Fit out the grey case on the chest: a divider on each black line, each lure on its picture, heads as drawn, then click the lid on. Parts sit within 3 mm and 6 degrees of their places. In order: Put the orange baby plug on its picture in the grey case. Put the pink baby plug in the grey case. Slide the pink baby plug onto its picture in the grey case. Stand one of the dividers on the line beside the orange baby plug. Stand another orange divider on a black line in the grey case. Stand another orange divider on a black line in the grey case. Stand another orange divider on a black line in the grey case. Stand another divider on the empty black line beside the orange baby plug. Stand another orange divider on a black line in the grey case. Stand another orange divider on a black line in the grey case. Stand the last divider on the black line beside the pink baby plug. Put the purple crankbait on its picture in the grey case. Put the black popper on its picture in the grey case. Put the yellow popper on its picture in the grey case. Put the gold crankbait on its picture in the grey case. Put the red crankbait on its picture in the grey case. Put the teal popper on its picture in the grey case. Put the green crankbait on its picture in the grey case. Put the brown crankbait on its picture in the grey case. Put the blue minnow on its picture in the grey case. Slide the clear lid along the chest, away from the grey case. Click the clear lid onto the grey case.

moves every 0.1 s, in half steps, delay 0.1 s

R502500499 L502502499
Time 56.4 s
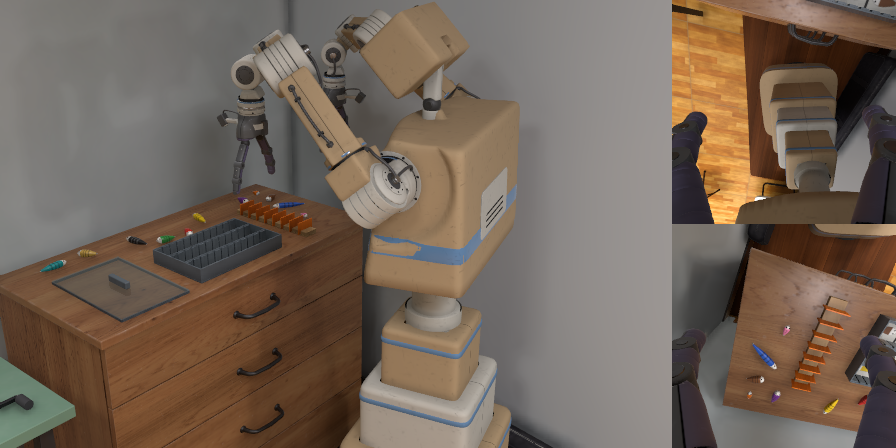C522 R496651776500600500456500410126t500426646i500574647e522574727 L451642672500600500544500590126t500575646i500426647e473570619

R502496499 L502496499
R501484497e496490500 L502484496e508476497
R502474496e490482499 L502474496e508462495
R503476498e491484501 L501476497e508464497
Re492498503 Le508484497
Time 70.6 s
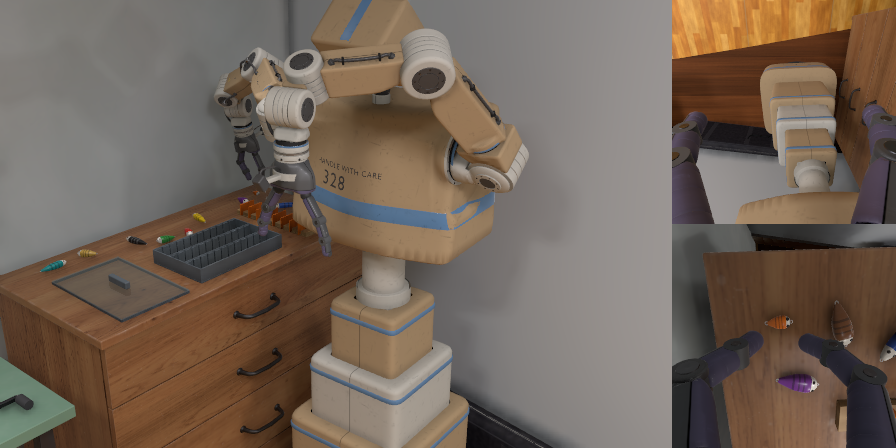C522 R436696830514598514570500429032t500475646i500523647e449605775 L477637575500600500422500562126t500575646i500426647e534564587

hold
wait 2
R502502499
hold
R501502497
hold
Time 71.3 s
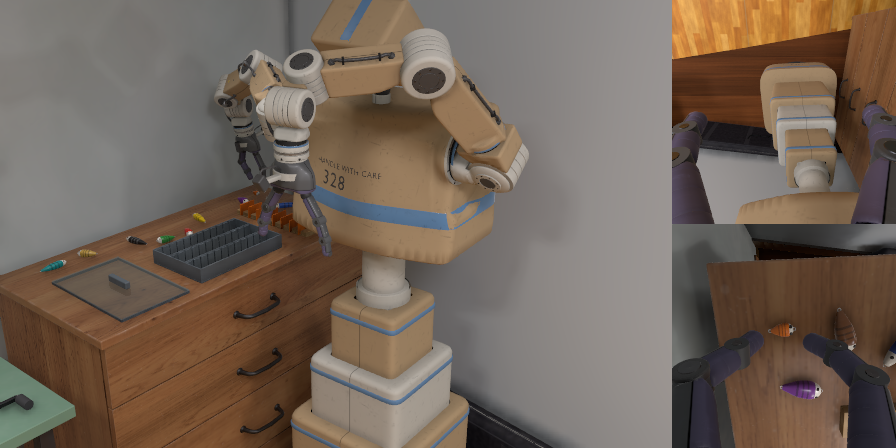C522 R435696831515598514570500429033t500475647i500524647e448605775 L477637575500600500422500562126t500575646i500426647e534564587

hold
hold
R502500503490488511500
R503500505483478518500
R505500504487484513500
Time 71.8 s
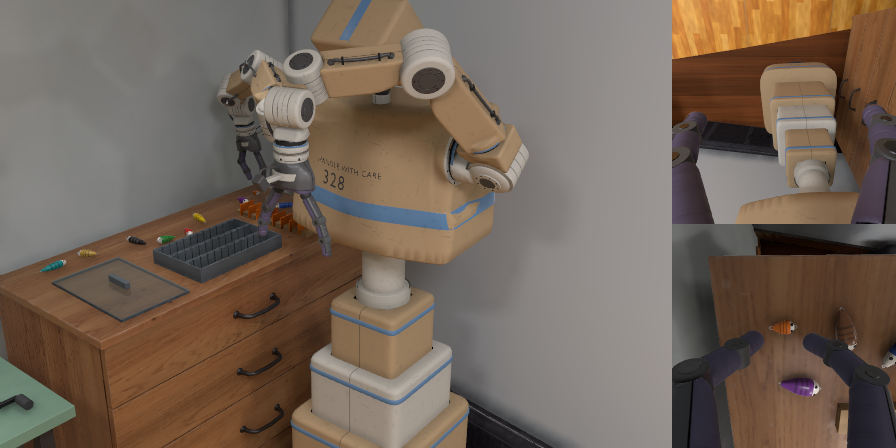C522 R435696831508599509576500435033t500475647i500524647e450606775 L477637575500600500422500562126t500575646i500426647e534564587

hold
hold
hold
R501526497500496500500
R501550497500494500500
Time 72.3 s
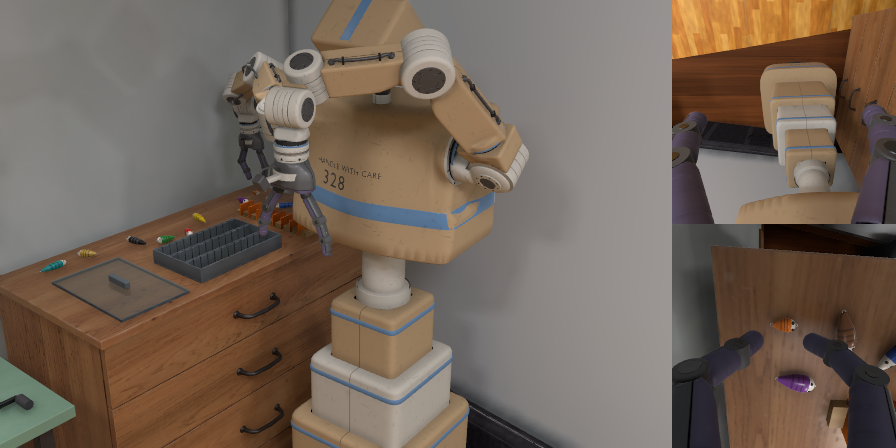C522 R435698831505600507578500438033t500475647i500524647e451608776 L477637575500600500422500562126t500575646i500426647e534564587

R499546498
R500532500500498500500
R502522499
R502514499
R502508499
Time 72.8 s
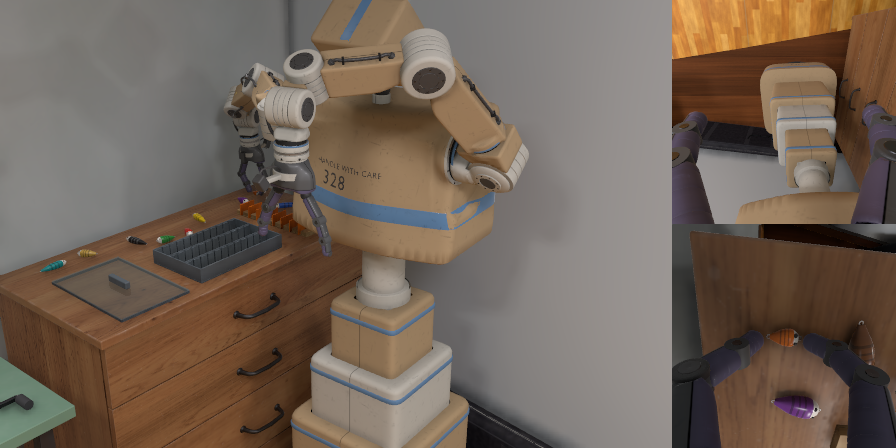C522 R435707831505600507579500439033t500475647i500524647e449614776 L477637575500600500422500562126t500575646i500426647e534564587

hold
hold
Rt500506500i500494500
hold
Rt500506500
Rt500506500i500494500
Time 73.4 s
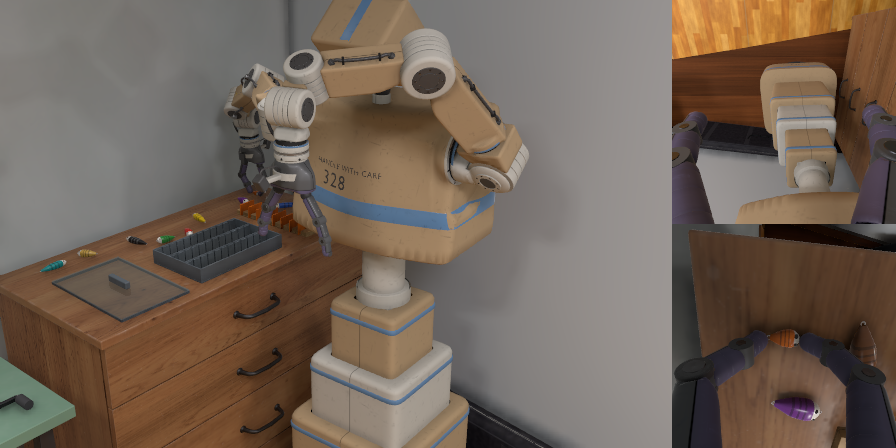C522 R435707831505600507579500439024t500479647i500519647e449614776 L477637575500600500422500562126t500575646i500426647e534564587

Rt500507500i500494500
Rt500503499i500497499
R504502500500500500500t500504498i500494498
Ri500494497
R502502499
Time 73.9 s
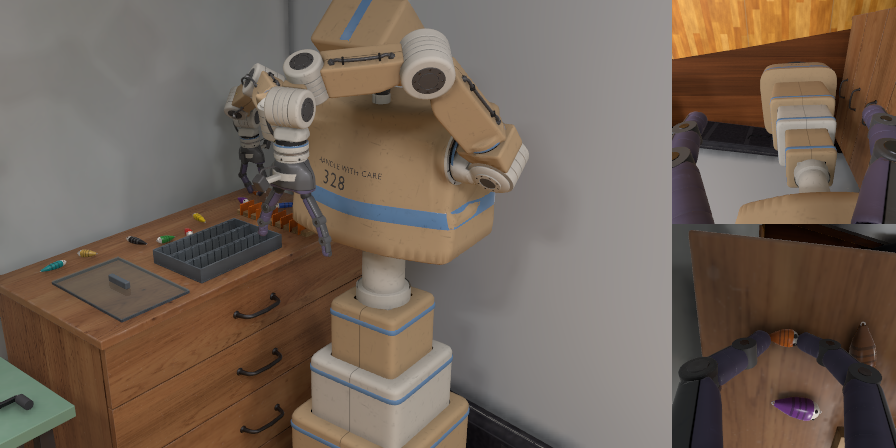C522 R435707831505600507579500439021t500481647i500518647e450614776 L477637575500600500422500562126t500575646i500426647e534564587

hold
hold
hold
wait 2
R502494499
R502488499
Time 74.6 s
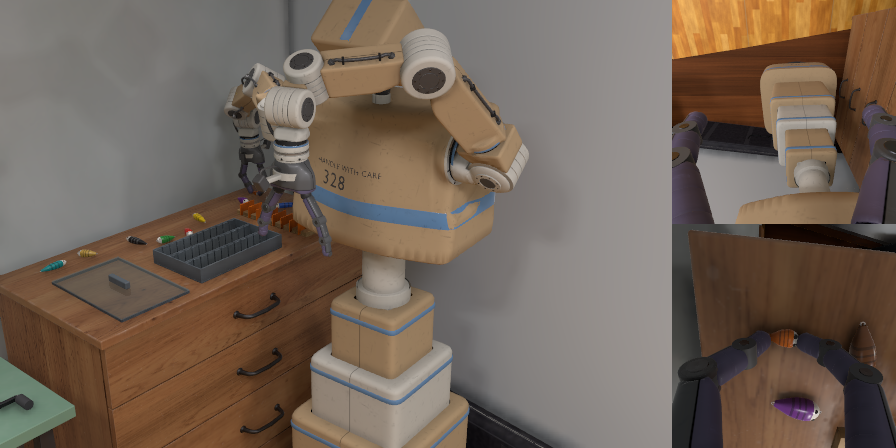C522 R435706831505600507579500439021t500481646i500518647e450613776 L477637575500600500422500562126t500575646i500426647e534564587

R503480501
R504476495
R512482466493500504500
R521492435488500510500
R522494425488500510500
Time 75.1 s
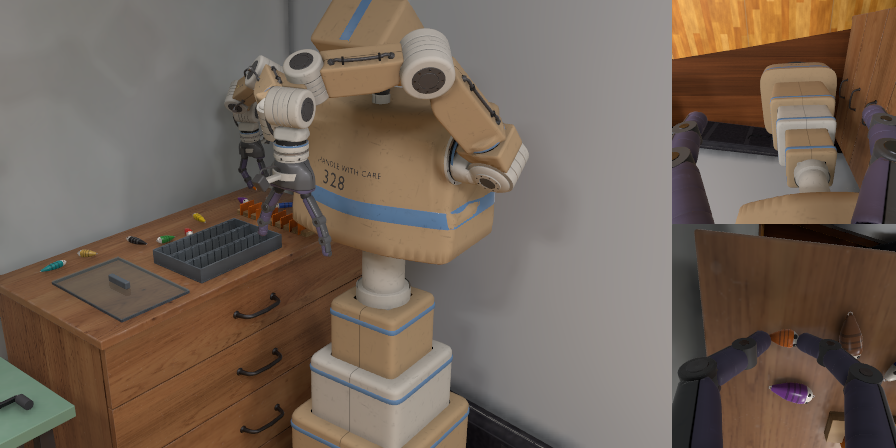C522 R437702823502600503579500439021t500481646i500518647e458605776 L477637575500600500422500562126t500575646i500426647e534564587

R518494427489500509500e539434487
R519496424488500510500e504416476
R525496411486500509500e487422472
R528496405490500506500e485434472
R523496417e486446474
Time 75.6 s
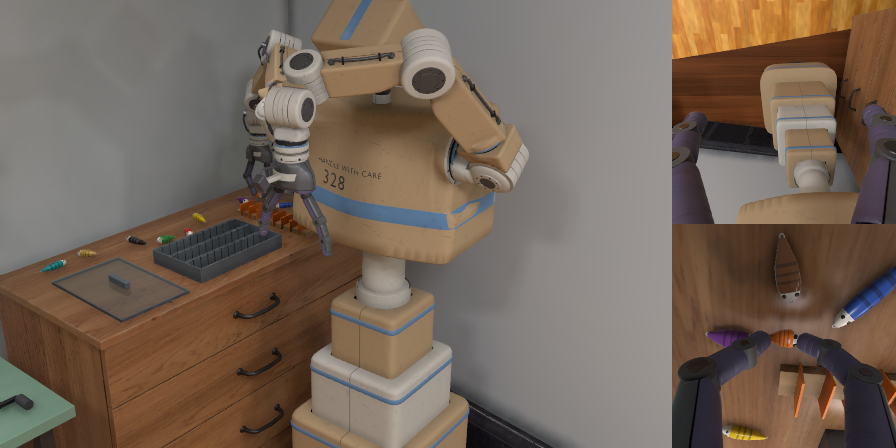C522 R441700804495600494580500440021t500481646i500518647e461586770 L477637575500600500422500562126t500575646i500426647e534564587

R518496434500502500500e483460477
R512498455507500493500e467468478
R506500475514500489500e446476477
R500502493520500483500e426484476
R496504509527500479500
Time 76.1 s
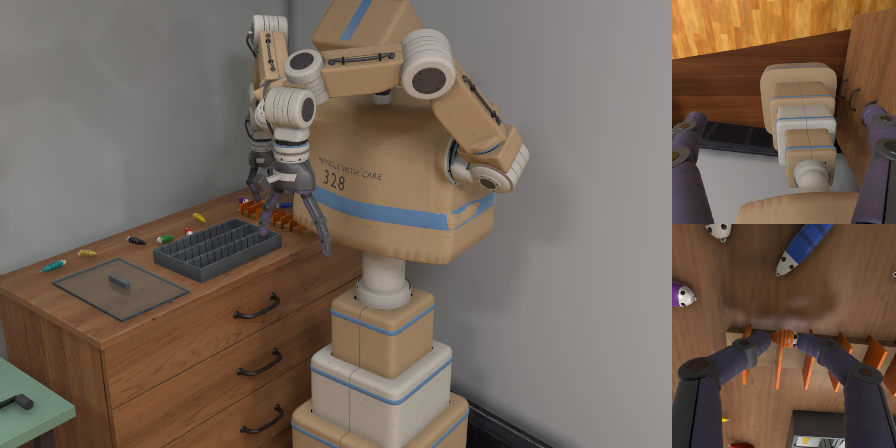C522 R444699791503600504580500439021t500481646i500518647e449578764 L477637575500600500422500562126t500575646i500426647e534564587

R490506530533500474500
R484506550540500470500
R478508570548500463500
R474512587554500459500
R471514601556500458500
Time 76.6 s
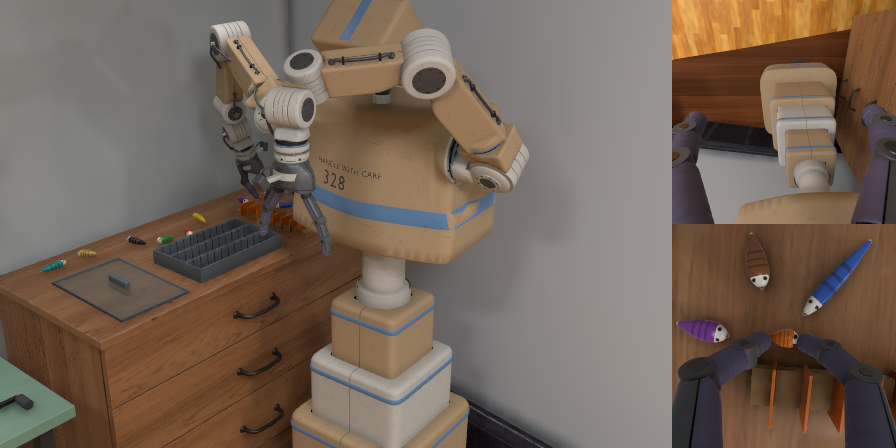C522 R441700805529588537579499439021t500481646i500518647e422590757 L477637575500600500422500562126t500575646i500426647e534564587

R470514606556498458500
R474514594550498464500
R481512571540500473500
R489506540524500485500
hold
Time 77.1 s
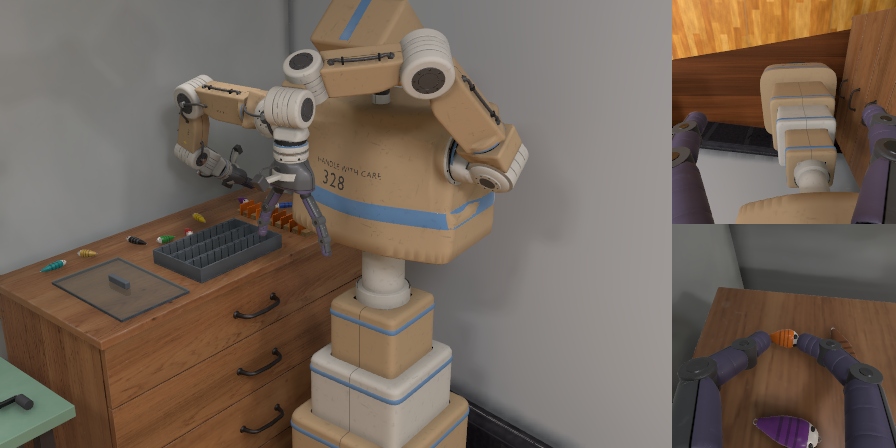C522 R434703829553551568579499439021t500481646i500518647e409622752 L477637575500600500422500562126t500575646i500426647e534564587

R502500503
hold
hold
hold
R501500502
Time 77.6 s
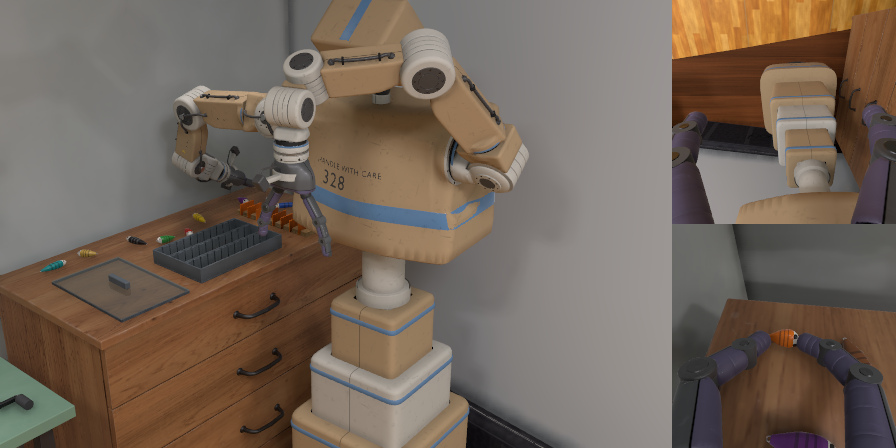C522 R434703830553550569579500439021t500481646i500518647e409623751 L477637575500600500422500562126t500575646i500426647e534564587

hold
hold
hold
hold
R503510501
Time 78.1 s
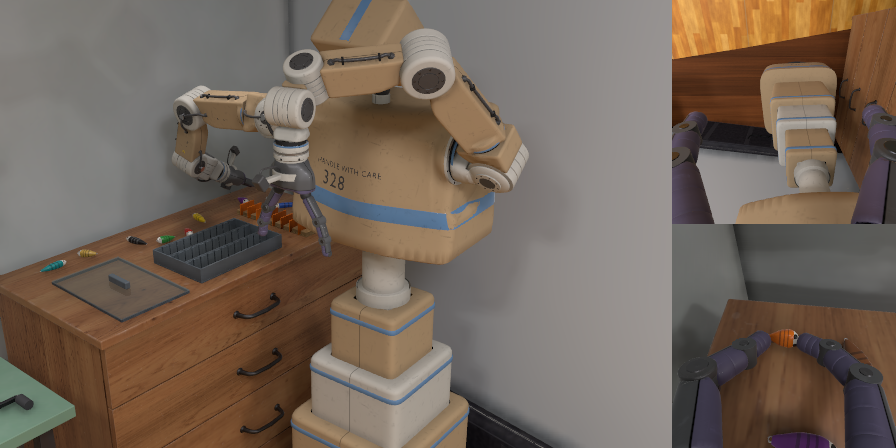C522 R434702830553550569579500439021t500481646i500518647e409623751 L477637575500600500422500562126t500575646i500426647e534564587

R503520501
R503520501
R502516499
R502512499
R503508501
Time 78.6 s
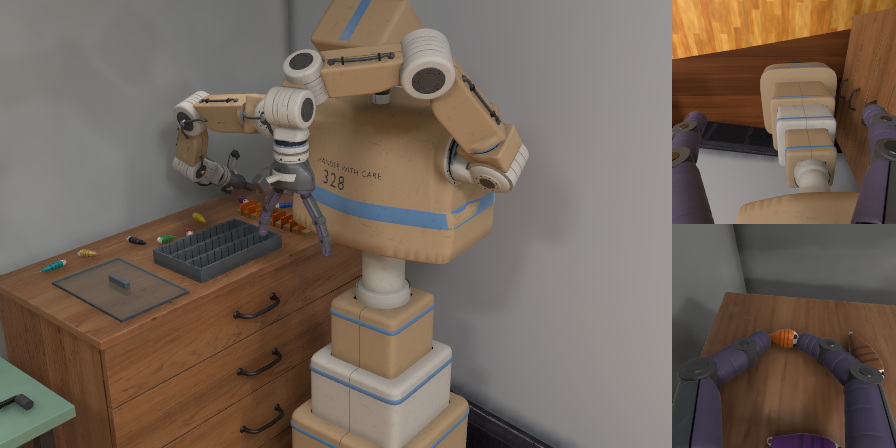C522 R434706830553550569579500439021t500481646i500518647e409627751 L477637575500600500422500562126t500575646i500426647e534564587

hold
hold
hold
hold
hold
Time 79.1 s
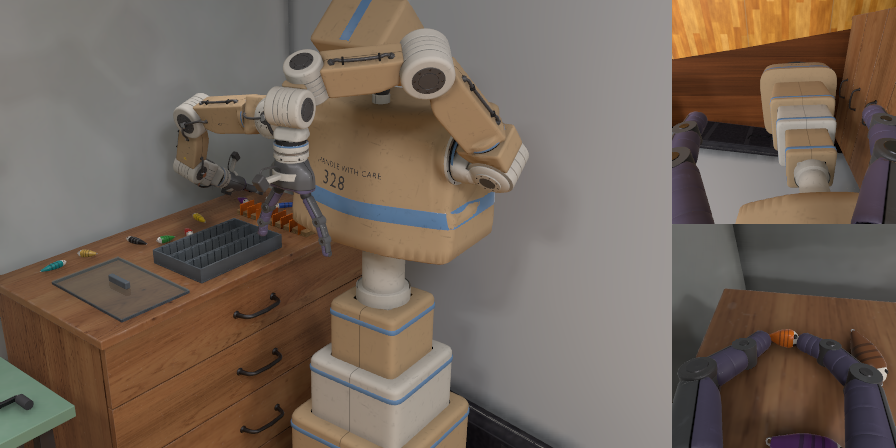C522 R434707830553550569579500439021t500481646i500518647e409627751 L477637575500600500422500562126t500575646i500426647e534564587

hold
hold
hold
hold
Rt500503499i500496499
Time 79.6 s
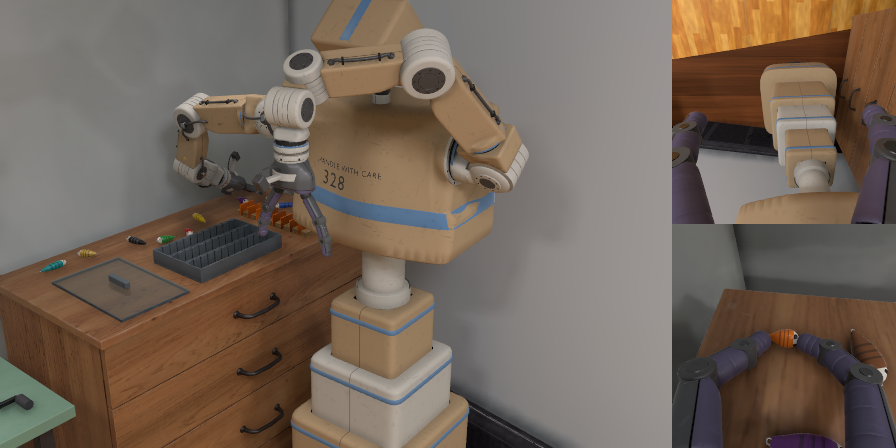C522 R434707830553550569579500439021t500481646i500518647e409627751 L477637575500600500422500562126t500575646i500426647e534564587

Rt500501500i500499500
Rt500499500i500501500
Rt500497500i500503500
Rt500495500i500505500
Rt500494500i500506500
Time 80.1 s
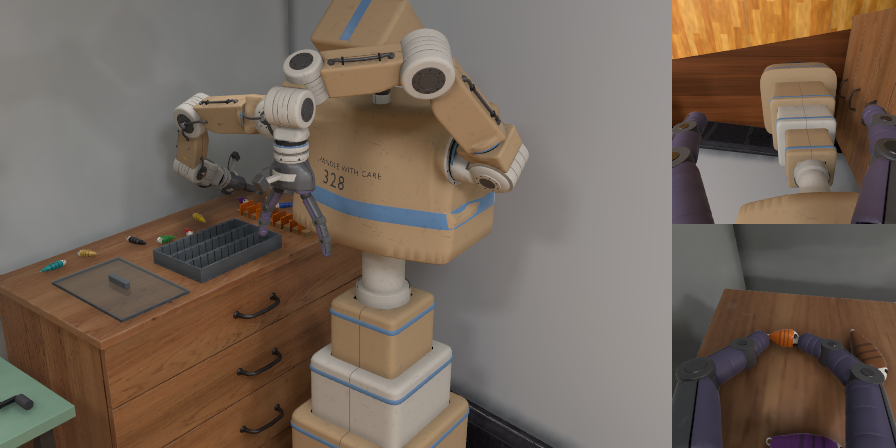C522 R434707830553550569579500439026t500478647i500521647e409627751 L477637575500600500422500562126t500575646i500426647e534564587

Rt500497500i500504500
hold
hold
R502494499
R502484499
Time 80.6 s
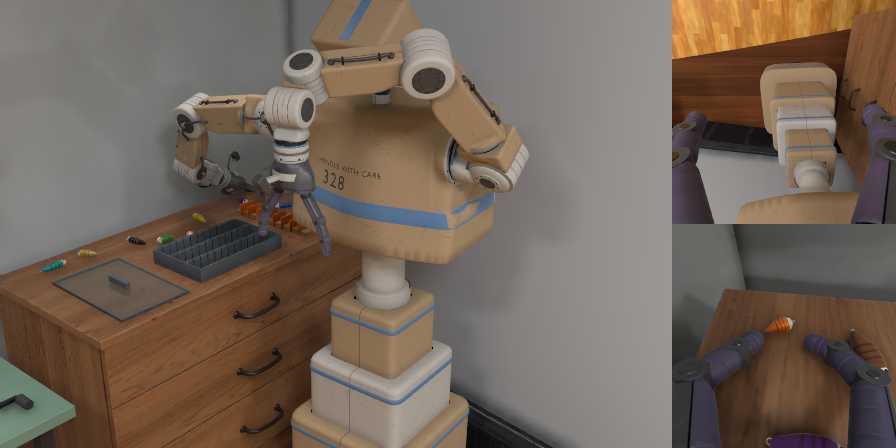C522 R434706830553550569579500439033t500475647i500525647e409627751 L477637575500600500422500562126t500575646i500426647e534564587

R503468501
R503454501498500501500
R504458502489500509500
R504472502476500518500
R506482506463500528500e533410522
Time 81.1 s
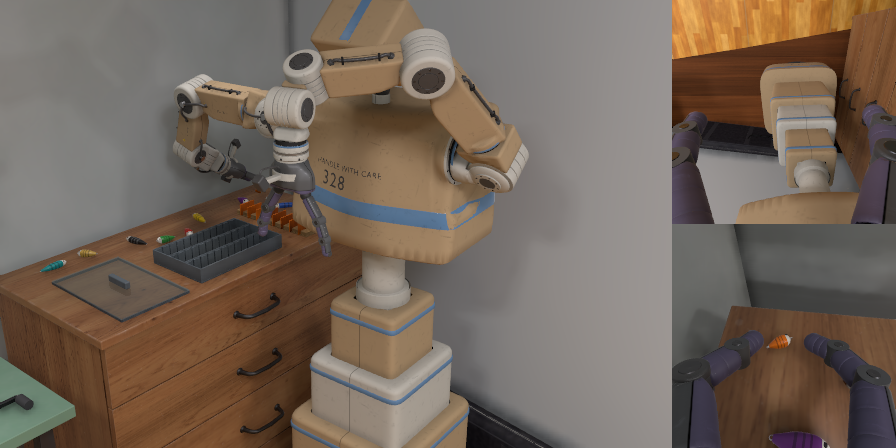C522 R434697830549559564580500440033t500475647i500525647e411611753 L477637575500600500422500562126t500575646i500426647e534564587

R506492506456500535500e546418528
R508496505456500535500e552438531
R506494506456500532500e566456541
R503494505456500532500e603464558
R506496506456500535500e630486572
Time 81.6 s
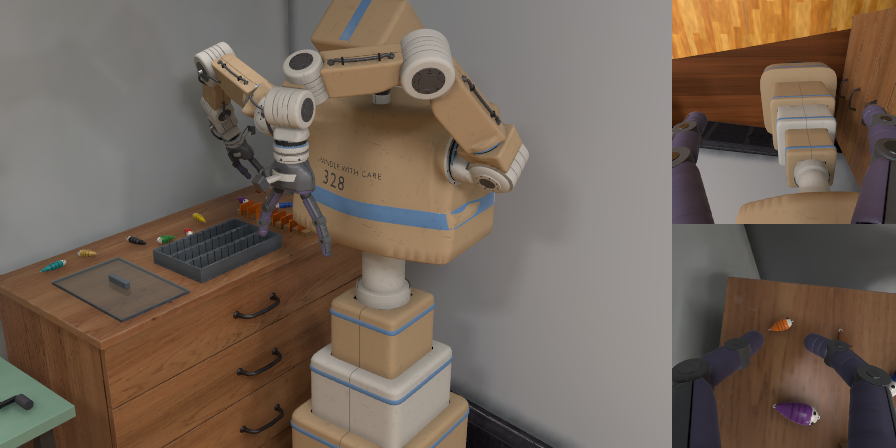C522 R434695831525591533580500440033t500475647i500525647e428595764 L477637575500600500422500562126t500575646i500426647e534564587

R511502507457500534500e625516563
R510506505465500527500e585536541
R506506501476500518500e545536523
hold
hold
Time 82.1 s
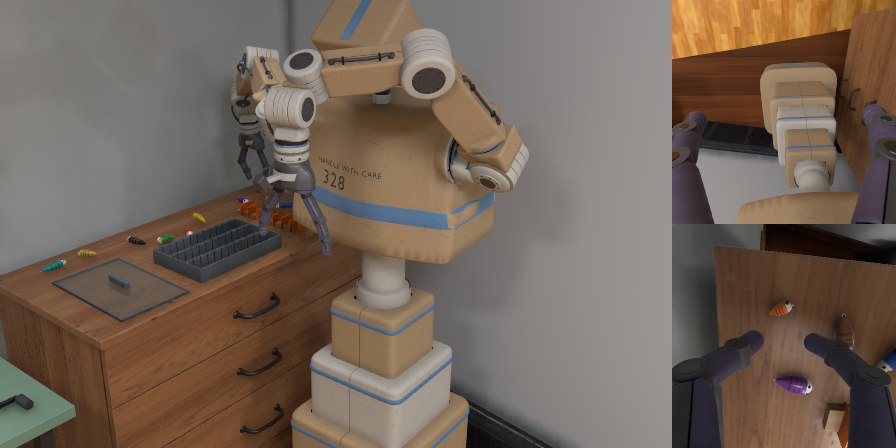C522 R436696831505600507580500440033t500475647i500525647e449601774 L477637575500600500422500562126t500575646i500426647e534564587

R499502498500500500500
hold
hold
R505498508500478500500
R509496518500456500500
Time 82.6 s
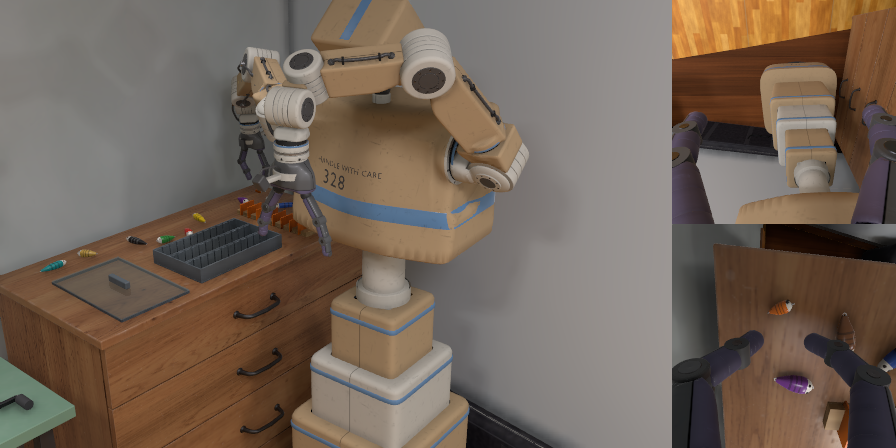C522 R436696832505600507584500445033t500475647i500525647e449602774 L477637575500600500422500562126t500575646i500426647e534564587

R510500520500452500500
R508504516500458500500
R506504510501474502500
hold
R502500499502498499500
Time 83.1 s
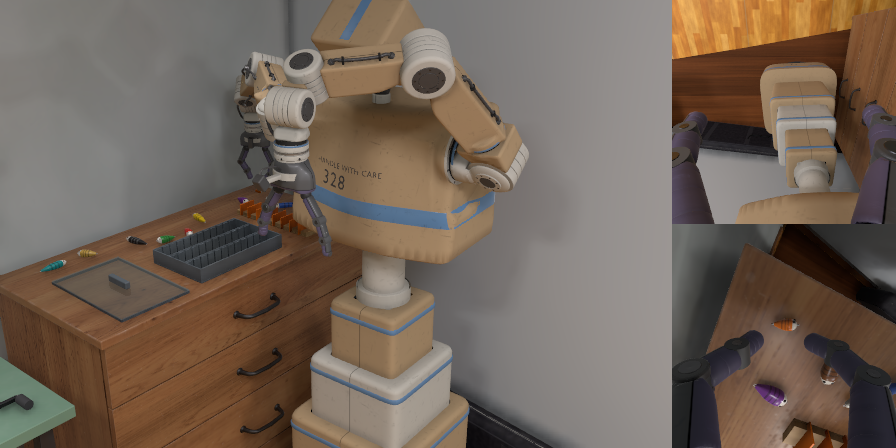C522 R437696836502600508596500472033t500475647i500525647e451605775 L477637575500600500422500562126t500575646i500426647e534564587

hold
R502502499500500500500
R502506499
R503526501500494500500
R503544501500490500500
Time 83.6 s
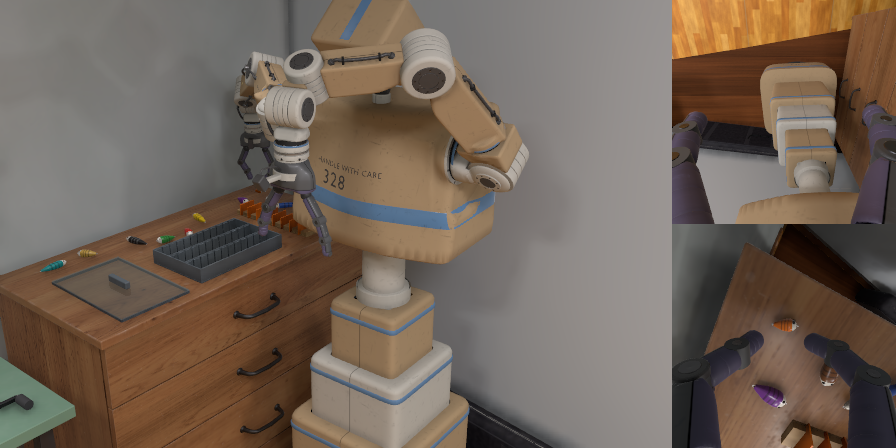C522 R437698836502600508597500474033t500475647i500525647e451607776 L477637575500600500422500562126t500575646i500426647e534564587

R503544501500492500500
R502532499500496500500
R502522499500498500500
R502516499
hold
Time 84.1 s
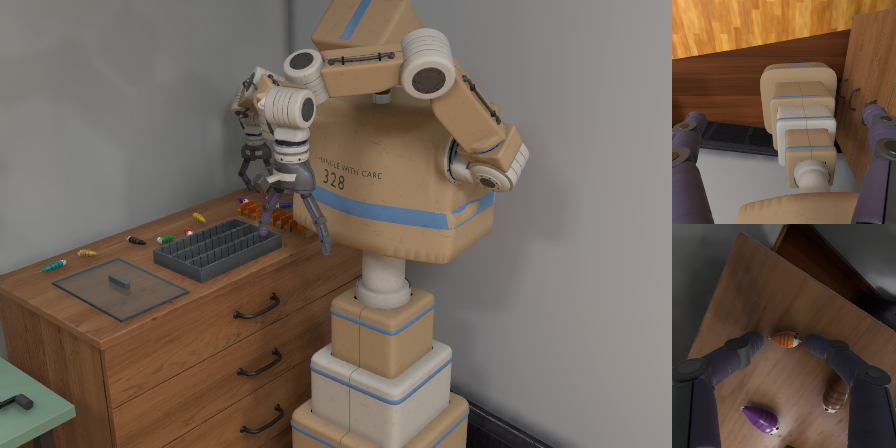C522 R437707836502600508598500478033t500475647i500525647e450617776 L477637575500600500422500562126t500575646i500426647e534564587

hold
Rt500500499
hold
Rt500506500i500495500
Rt500505500
Ri500495500
Rt500505500i500495500
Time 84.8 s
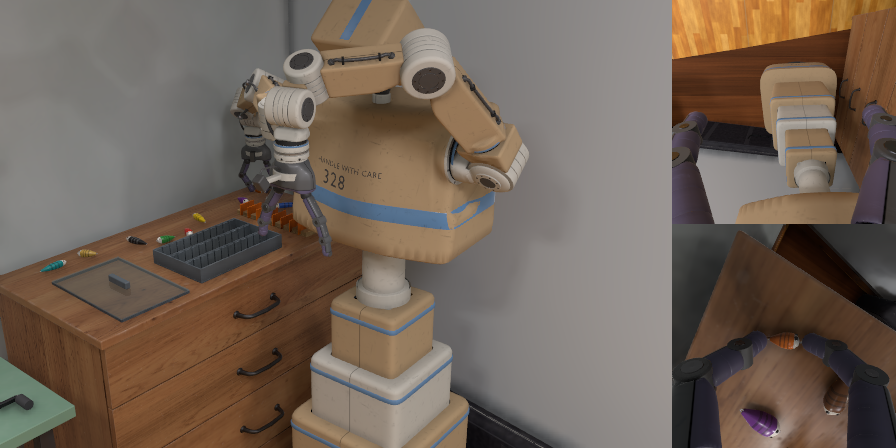C522 R437707836502600508598500478025t500479646i500521647e450617776 L477637575500600500422500562126t500575646i500426647e534564587

Rt500505500i500495500
Rt500502500i500498500
Rt500502499i500494498
hold
Rt500505499i500492498
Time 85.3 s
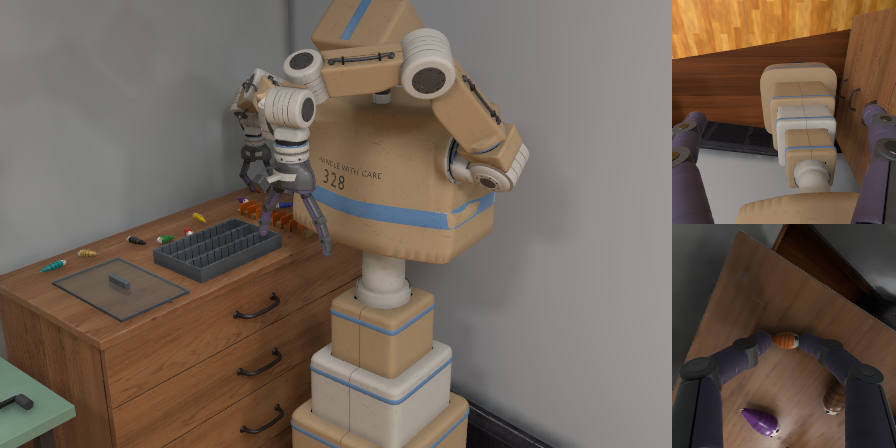C522 R437707836502600508598500478021t500481646i500519647e450617776 L477637575500600500422500562126t500575646i500426647e534564587

Ri500494498
hold
Rt500505498
hold
hold
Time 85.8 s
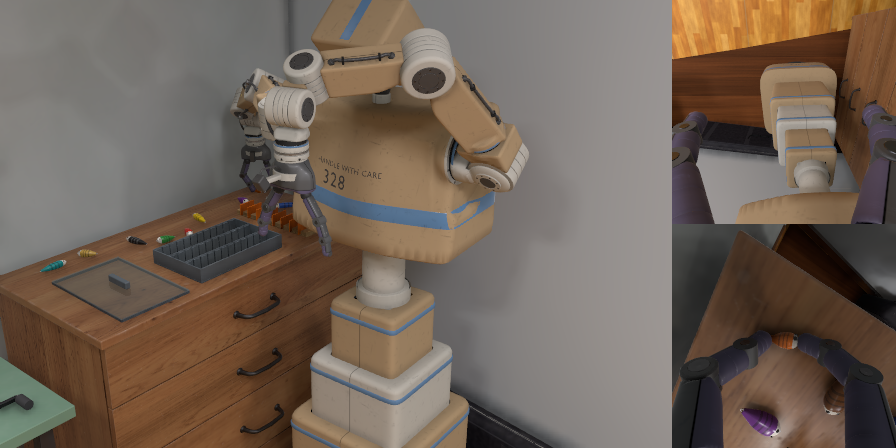C522 R437707836502600508598500479020t500482647i500518647e450617776 L477637575500600500422500562126t500575646i500426647e534564587

R502494499
R502486499
R502480499
R503478501503500501500i500498500
R503488498512500497500i500498500
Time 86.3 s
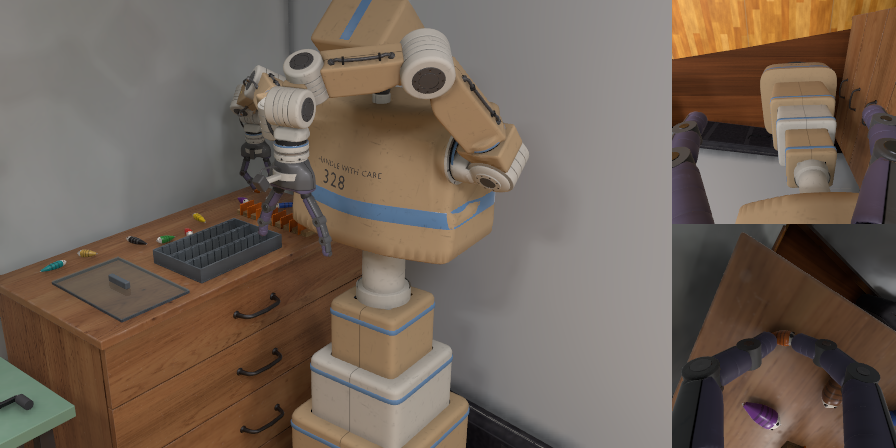C522 R437703836502600509598500479011t500486645i500513645e452613776 L477637575500600500422500562126t500575646i500426647e534564587

R504496495529500494500t500502501i500499502e547460504
R500500493546500490500i500498501
R497500492556500488500t500502501i500498501
R497504492563500487500t500504500i500496500
R497506492560498486500t500504500i500496500
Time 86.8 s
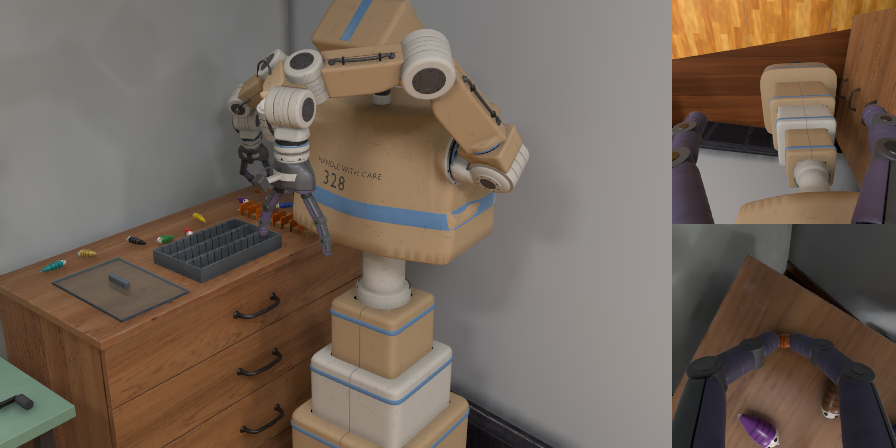C522 R437702835510589544598500478006t500488646i500511646e461604776 L477637575500600500422500562126t500575646i500426647e534564587

R499504494537498491500t500504500i500496500
Rt500504500i500496500
Rt500501500i500499500
R502500499t500502499i500496498
R502494499t500498500i500501499
